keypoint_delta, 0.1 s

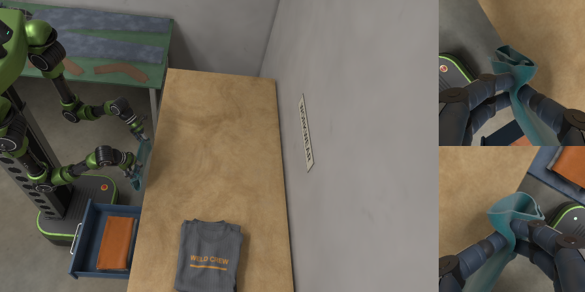R -279 1457 806, 20 98 -2, -83 16 -53, 2, tips 0 -13 144, 12 6 146, -12 6 145. L -267 1457 1018, 20 98 -2, 77 -17 -62, 1, tips 0 12 145, 12 -6 146, -12 -5 146. Base. Camera 2432, 8 82 57, 99 -10 0

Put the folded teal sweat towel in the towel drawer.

R497499495497501498504500503t500525486i500480489m500481490 L497498495497501504504500499t500472485i500519490m500521488 B491461500
